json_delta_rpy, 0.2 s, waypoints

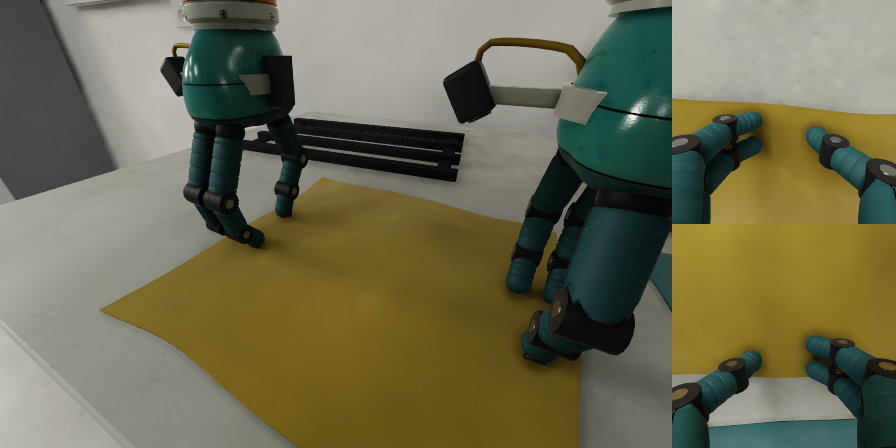R 349 -15 17, 0 0 -100, 100 -5 0, 35, tips 0 -27 145, 12 26 146, -12 26 146. L 355 211 17, 1 0 -100, 100 -5 1, 36, tips 0 27 145, 12 -26 146, -12 -26 146. Base. Head 28 32. Camera 183 42 152, 75 40 -53, 47 -88 0

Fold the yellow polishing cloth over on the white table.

{"right": {"position": {"x": -0.1, "y": 0.0, "z": -1.8}, "rotation": {"roll": 0.0, "pitch": 0.3, "yaw": 0.0}, "grip": 0.09, "thumb": {"thumb_x": 0.0, "thumb_y": 17.2, "thumb_z": -5.5}, "index": {"index_x": 0.0, "index_y": -13.1, "index_z": -3.5}, "middle": {"middle_x": 0.0, "middle_y": -12.5, "middle_z": -3.5}}, "left": {"position": {"x": 0.8, "y": 0.1, "z": -2.5}, "rotation": {"roll": -0.1, "pitch": -0.3, "yaw": 0.0}, "grip": 0.09, "thumb": {"thumb_x": 0.0, "thumb_y": -18.2, "thumb_z": -6.0}, "index": {"index_x": 0.0, "index_y": 12.5, "index_z": -3.0}, "middle": {"middle_x": 0.0, "middle_y": 12.6, "middle_z": -3.0}}, "base": {"forward": 0.2, "left": -0.1, "turn_left": 0.0}}
